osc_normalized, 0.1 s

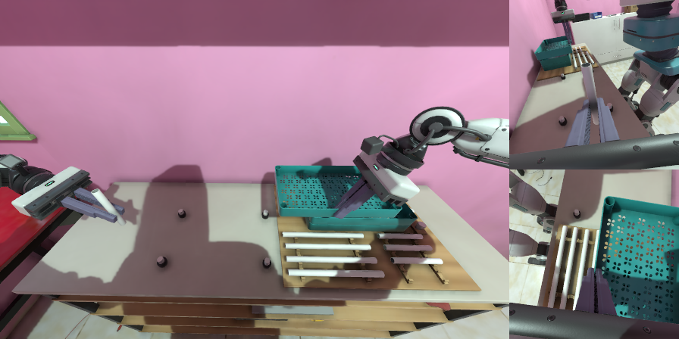R 429 -223 146, 0 33 -94, 100 -2 -1, 2. L 420 361 150, -17 -89 -42, -98 19 0, 13. Base. Head 0 40. Camera 155 0 517, 77 0 -64, 0 -100 0

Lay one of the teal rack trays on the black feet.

[-0.040, 0.147, 0.001, 0.000, 0.000, 0.000, 0.99, 0.000, 0.000, 0.000, 0.000, 0.000, 0.000, 1.00, 0.000, 0.000, 0.000, 0.000, 0.000]
